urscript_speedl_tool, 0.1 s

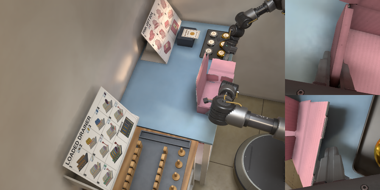R 338 1507 1217, -36 79 -50, -15 48 86, 0. L 191 1517 855, -40 90 14, 34 0 94, 9. Base. Camera 2382, -11 83 55, 99 13 0

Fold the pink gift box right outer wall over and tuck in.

speedl(in_tool([0.099, -0.247, -0.059, 0.46, 0.62, 1.53]), a=5) # right
rq_move(254) # right
speedl(in_tool([0.000, 0.000, 0.000, 0.00, 0.00, 0.00]), a=5) # left
rq_move(245) # left
set_base([0.000, 0.000, 0.00])
